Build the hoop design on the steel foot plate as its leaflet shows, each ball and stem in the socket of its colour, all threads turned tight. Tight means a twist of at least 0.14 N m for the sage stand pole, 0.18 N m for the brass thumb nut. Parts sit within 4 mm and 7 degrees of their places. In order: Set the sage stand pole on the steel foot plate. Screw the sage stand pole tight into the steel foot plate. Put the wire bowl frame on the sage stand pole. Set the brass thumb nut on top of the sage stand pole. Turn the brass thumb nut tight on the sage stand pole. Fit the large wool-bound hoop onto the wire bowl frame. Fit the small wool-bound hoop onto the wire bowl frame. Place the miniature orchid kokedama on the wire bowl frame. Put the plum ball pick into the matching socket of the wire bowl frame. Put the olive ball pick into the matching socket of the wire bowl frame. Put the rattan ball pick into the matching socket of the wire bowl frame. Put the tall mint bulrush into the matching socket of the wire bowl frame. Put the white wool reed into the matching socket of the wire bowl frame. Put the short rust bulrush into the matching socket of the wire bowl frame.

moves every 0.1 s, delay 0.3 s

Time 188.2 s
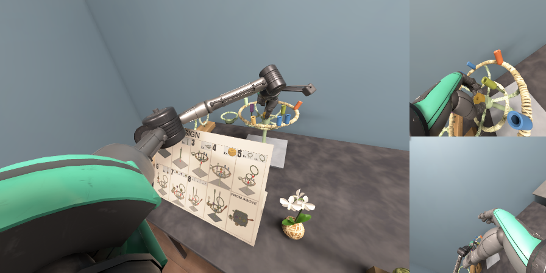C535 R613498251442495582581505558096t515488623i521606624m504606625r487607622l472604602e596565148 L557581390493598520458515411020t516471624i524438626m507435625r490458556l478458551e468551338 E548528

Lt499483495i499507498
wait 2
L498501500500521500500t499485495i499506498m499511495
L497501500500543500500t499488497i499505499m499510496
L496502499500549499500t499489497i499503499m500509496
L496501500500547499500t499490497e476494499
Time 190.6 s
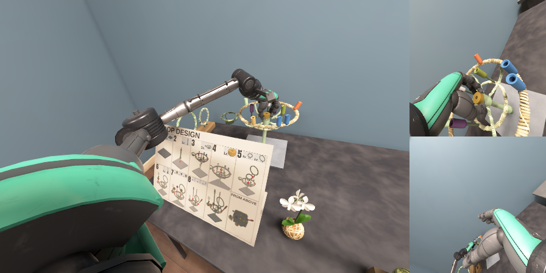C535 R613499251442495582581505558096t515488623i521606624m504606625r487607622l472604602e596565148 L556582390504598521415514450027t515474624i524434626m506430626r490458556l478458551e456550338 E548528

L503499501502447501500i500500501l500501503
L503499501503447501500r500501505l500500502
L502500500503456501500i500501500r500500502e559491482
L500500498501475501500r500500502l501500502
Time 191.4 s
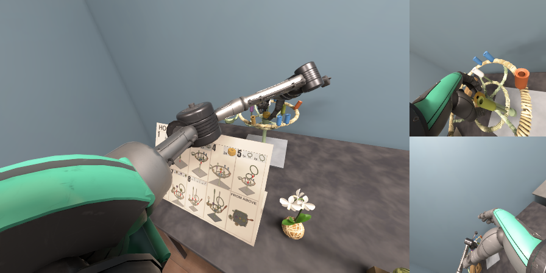C535 R613498251442495582581505558096t515488623i521606624m504606625r487607622l472604602e596565148 L557581391479597514529520406036t515478624i524427626m506427625r490460565l478460558e494549331 E548528

hold
Lt500496500i500505500m500505500
Lt500495500i500506500m500505500
Lt500495500m500505500
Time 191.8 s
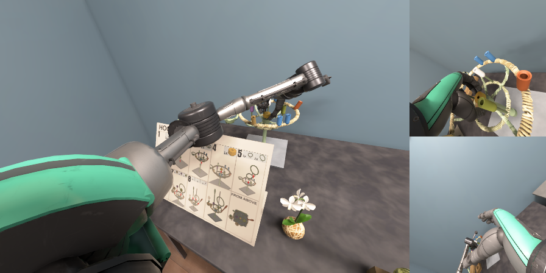C535 R613498251442495582581505558096t515488623i521606624m504606625r487607622l472604602e596565148 L557581391479597514530520407035t515478624i524428625m506428625r490460566l479461559e494549331 E548528

Lt500496500i500501500
L500500499t500496499i499503499m500502499
Lt500491497i499505498m500504498r500500498l501500498
Li499506498r500500497
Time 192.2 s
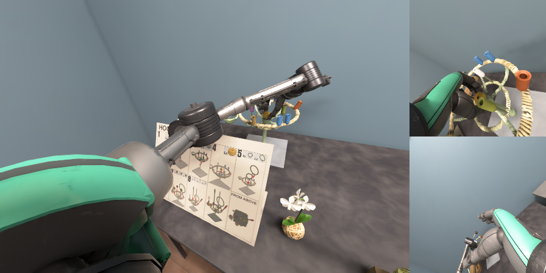C535 R613498251442495582581505558096t515488623i521606624m504606625r487607622l472604602e596565148 L557581391479597514530520407025t515474625i524434626m507434626r490460566l478461559e494549331 E548528

Ll501500497
Lt501493498r500500497
Lr500500497l500500498
Ll500500498
Lr500500497l500500498
hold
L500499500500508500500t501492498i499506499m499505498r500499497l500499498
L499499500500528500500l500499498
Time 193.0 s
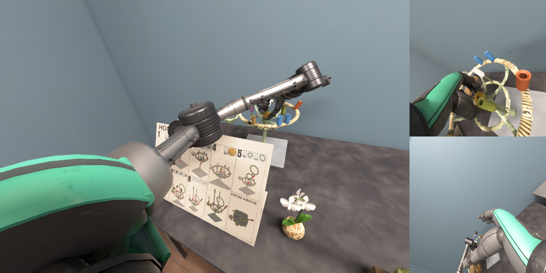C535 R613498251442495582581505558096t515488623i521606624m504606625r487607622l472604602e596565147 L557581390479597514530520407023t515472624i524434625m507434625r490460561l479460555e494549331 E548528

L498499499500546499500t501491498r500499498l500499498
L497499499500553499500t501490498r500499498l500499498e431503515
L497499499500553500500t500489497i499506498
L497499500500553500500t500488497r500499499l500499499
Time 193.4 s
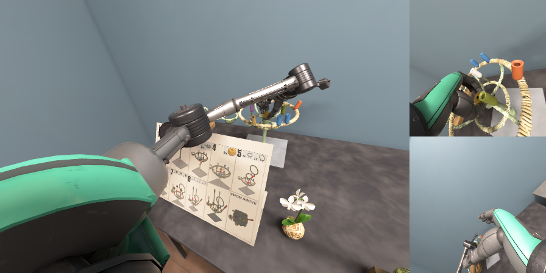C535 R613498251442495582581505558096t515488623i521606624m504606625r487607622l472604602e596565148 L557581391483597519504520402023t515473624i524435626m506435625r490459558l478459553e487550334 E548528

L498500500499552499500r499498499
L498499500499548499500e469492499
L498499501500544498500m501505498
L498499502500541498500
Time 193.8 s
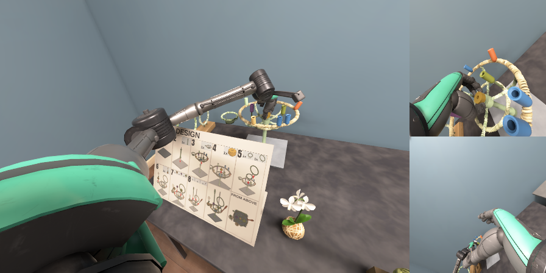C535 R613498251442495582581505558096t515488623i521606624m504606625r487607622l472604602e596565148 L556582391500597525434519427022t516472624i524434625m505435625r490458556l478458551e461551338 E548528

L499499502499540499500
L499499502499537499500
L500499501500524498500
hold
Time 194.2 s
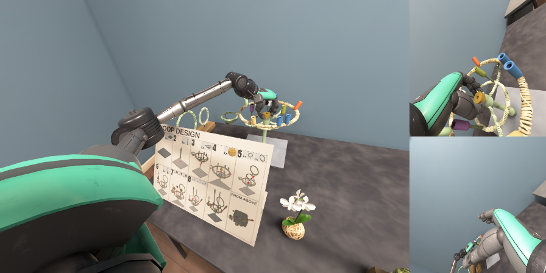C535 R613498251442495582581505558096t515488623i521606624m504606625r487607622l472604602e596565148 L556582391515597520404519480022t515472624i524434625m506435625r489457556l478458551e453550337 E548528

hold
hold
hold
hold
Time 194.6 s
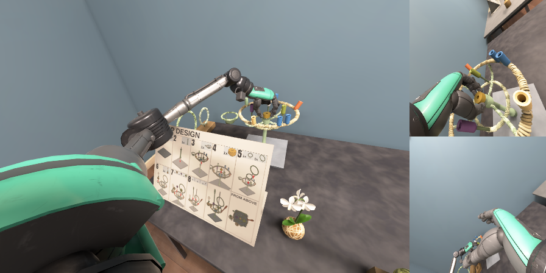C535 R613498251442495582581505558096t515488623i521606624m504606625r487607622l472604602e596565148 L556582391521597514402520508023t515472624i524434625m506435625r489457556l478458551e459551338 E548528

hold
L501498499
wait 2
Lt500492498i499505499m500504499
L501498499500496500500t500497500i500502500m500501500
L501499499500483500500t500501500i500499500m500499500
L501499499500469500500i500498500m500498500
L501500498500462500500t501501500i500497500m500497500
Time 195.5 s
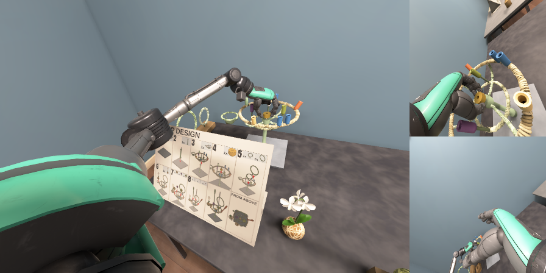C535 R613498251442495582581505558096t515488623i521606624m504606625r487607622l472604602e596565147 L557582391521597514402520507023t515473624i524435625m506435625r489457556l478458551e459551338 E548528

L501500498500460500500t501501500i500497500m500497500
L502500498500458500500t501503500i500496500m500496500
L503500499500454500500
L503500500500449501500i500497500m500497500r500502502l500501502
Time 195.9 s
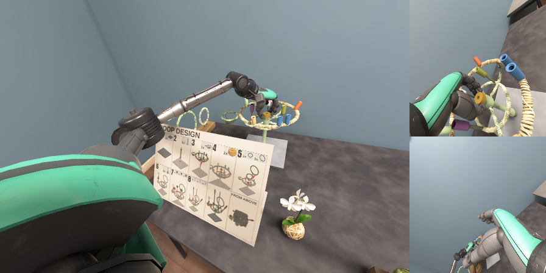C535 R613498251442495582581505558096t515488623i521606624m504606625r487607622l472604602e596565148 L557582391512597521409520464028t515476624i524432625m506433625r489457556l478458551e453550337 E548528

L502499501501446501500m500498500r500501504l500501503
L502499501501445501500r500502507l501502506e563497495
L502500500500446502500l501501503
L502499501500449502500r500500504
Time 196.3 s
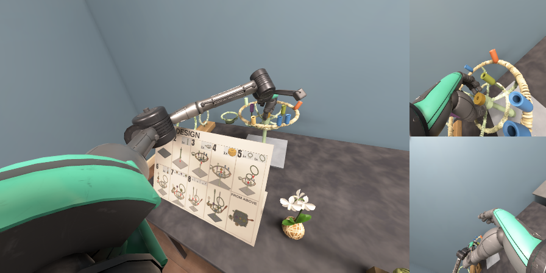C535 R613498251442495582581505558096t515488623i521606624m504606625r487607622l472604602e596565148 L557581391497597524452519414034t515478624i524429625m506429625r490458557l478459552e462550338 E548528

L501500499500460502500r500500502l500500502
L500500498501479502500r500500502
L498500499
L498500500500499501500r500500502l501500502
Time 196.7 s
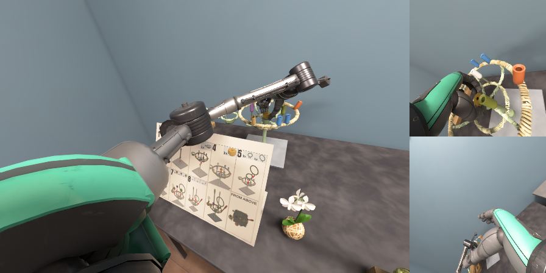C535 R613498251442495582581505558096t515488623i521606624m504606625r487607622l472604602e596565148 L557581391482597515523519405035t515478624i524428625m506428625r490459563l478460556e488549334 E548528

L499500500
Lr500501501
Ll500501501
hold
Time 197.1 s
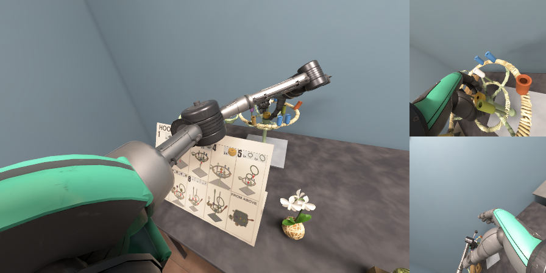C535 R613498251442495582581505558096t515488623i521606624m504606625r487607622l472604602e596565148 L557581391479597513534520408035t515478624i524428625m506428625r490459565l478460558e497548330 E548528

L499500500
hold
hold
hold
Lt500495500i500505500m500505500
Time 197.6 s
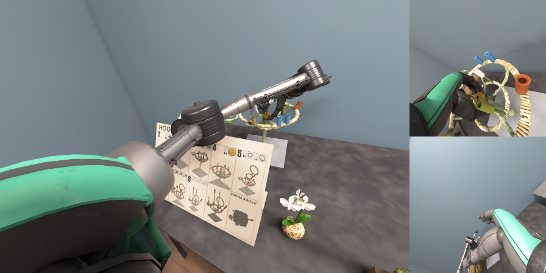C535 R613498251442495582581505558096t515488623i521606624m504606625r487607622l472604602e596565148 L557581391478597513534520408035t515478624i524428625m506428625r490460566l478461560e497548330 E548528

L500500500500501500500
L500500500500502500500i500505500m500505500
L499500499500502500500t499496500i500505500m500505500
L499499500500502500500t500498500i500501500m500501500
L499500500500505500500t500494498i499502499m500503498r500499498l501500498
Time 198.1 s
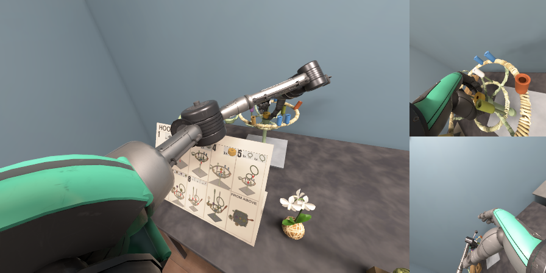C535 R613498251442495582581505558096t515488623i521606624m504606625r487607622l472604602e596565148 L557581391478597513533520408027t515474624i524432625m506432625r490460566l478461560e497548330 E548528

L499500500500521500500t501489497i499504499m500505498r500500497
L498500499500539499500t500488497i499505499m500505498l501499497e445505519
L497499499500549499500t500488497i499505499m500506498r500500497
L496499499500553499500r500500497l501499497
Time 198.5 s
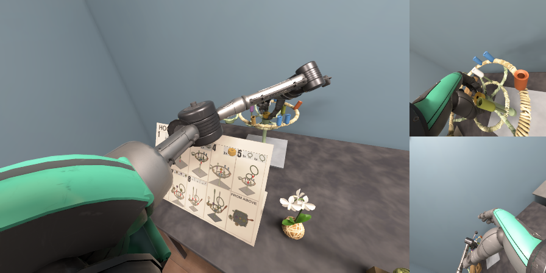C535 R613498251442495582581505558096t515488623i521606624m504606625r487607622l472604602e596565148 L557582391479597515525520405024t516473624i524434625m506433625r490460565l479461559e494548331 E548528

L497499500500555500500
L497500500500554500500r500500497l500500498e448496501
L497499500500549499500l500500498
L497499501499544498500e476494499
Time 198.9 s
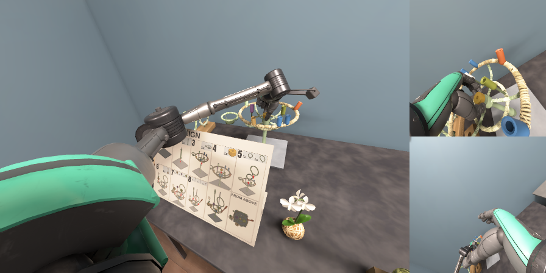C535 R613499251442495582581505558096t515488623i521606624m504606625r487607622l472604602e596566148 L557582390494597524457519412023t516473624i523435625m506434625r490460561l479460556e470551338 E548528

L498499502499541498500r500499497l500499498
L498499502500540499500
L499499502500539499500
L500499502500531498500r500499499l500499499
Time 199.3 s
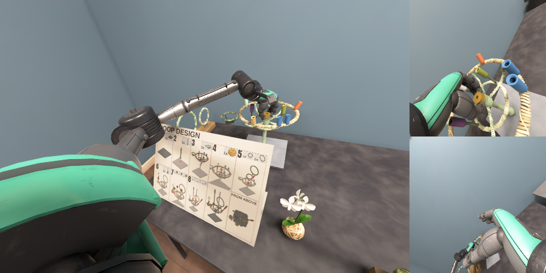C535 R613498251442495582581505558096t515488623i521606624m504606625r487607622l472604602e596565148 L556582390510597522410518460023t516472624i523435625m506434625r490460559l479460553e454549338 E548528

L500499501500516498500
hold
Lt499489497r500499499l500500499
hold
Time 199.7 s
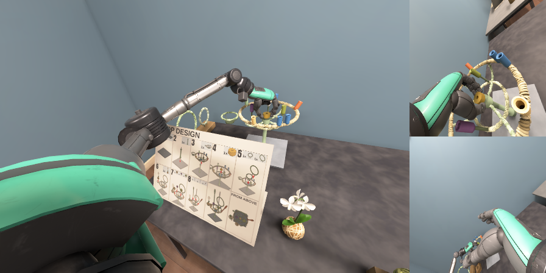C535 R613498251442495582581505558096t515488623i521606624m504606625r487607622l472604602e596565148 L556582390520597515402519506023t516472624i523435625m506434625r490459557l478459552e457550338 E548528

Lt499494499i500503499m500503499
L501499500500499500500t500499500i500499500m500500501r500501501l500500501
L501499500500490500500t500501500m500499500l500500501
L501499499500475500500t500501500i500498500m500498500
L501500498500465500500t500501499i500497500m500497499
L501500498500461500500t500502500i500497500m500497500
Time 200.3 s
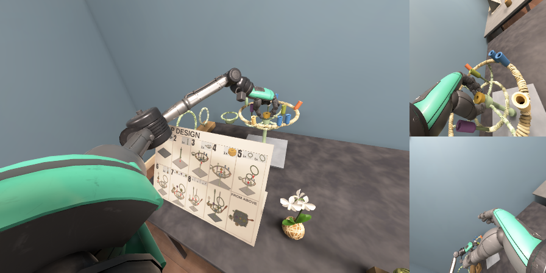C535 R613498251442495582581505558096t515488623i521606624m504606625r487607622l472604602e596565148 L556582391520597515402519507024t516473624i523435625m507434625r490458556l478458551e458550338 E548528

L502500498500459500500t500503500i500497500m500496500
L502499499500457500500i500497500r500500503l500500501
L503499500500452500500t499502500i500497500r500501504l501502505
L503499501501447500500r500501503l501501503
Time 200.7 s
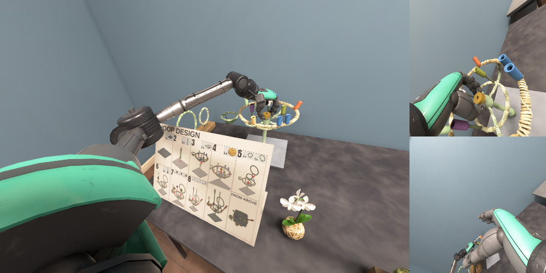C535 R613498251442495582581505558096t515488623i521606624m504606625r487607622l472604602e596565148 L556582390512597521409519464029t516475624i523431625m507431625r490459557l478458552e453548338 E548528

L503499501501445501500t499501500r500501505l501503504e559500497
L503500501500445501500r500500504l501501503
L502500501500448502500r500500504l501501503
L501501500500453502500
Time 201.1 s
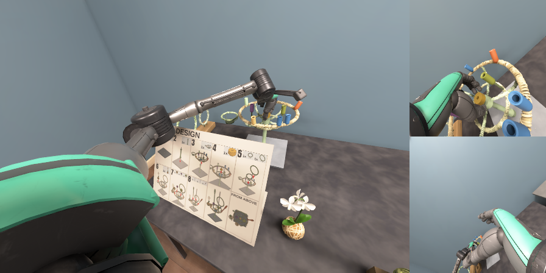C535 R613498251442495582581505558096t515488623i521606624m504606625r487607622l472604602e596565148 L557582391497597524453520414035t516478624i523428625m507428625r490460561l478460555e464549338 E548528

L500500499500469502500r500500502l500500502
hold
hold
hold
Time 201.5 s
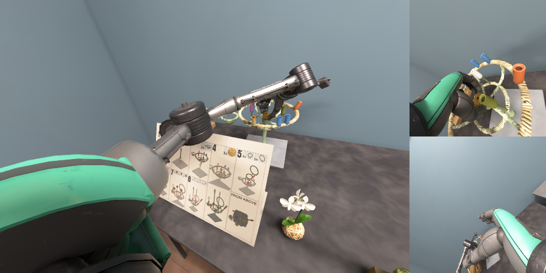C535 R613498251442495582581505558096t515488623i521606624m504606625r487607622l472604602e596565148 L557581391481597516524520405035t515478624i523428625m507428625r490460565l479461558e492548332 E548528

hold
hold
Lt500496500i500505500m500505500
L500500499500501500500
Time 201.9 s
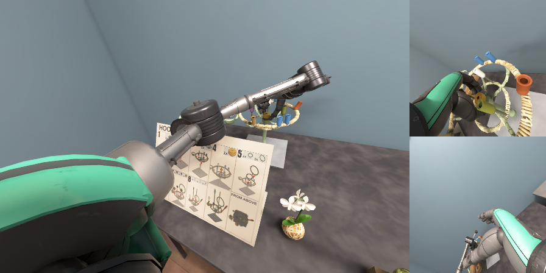C535 R613498251442495582581505558096t515488623i521606624m504606625r487607622l472604602e596565148 L557581391479597513534520408035t515478624i523428625m507428625r490460566l479461560e497547330 E548528

Lt500496500m500505500
L499499500500502500500t500496500i500505500m500502500
Lm500499500
L500500500500505500500t499500500i500504500m500499500
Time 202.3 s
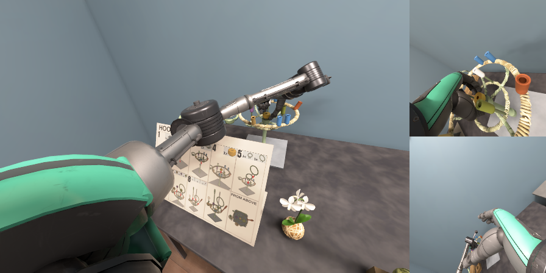C535 R613498251442495582581505558096t515488623i521606624m504606625r487607622l472604602e596565148 L557581391479597514533520408029t515476624i523431625m507431625r490460566l479461560e496548330 E548528

L499500500500521500500t500497499i500501499m500503499r500500499l500500499e469502513
L498499499500539499500t501492498i500503499m500506498r500500497l500500498
L496500498500550499500t501489497i499503498m499507498l501500497
L496500499500553500500t499489497i499504499r500500497e433501512
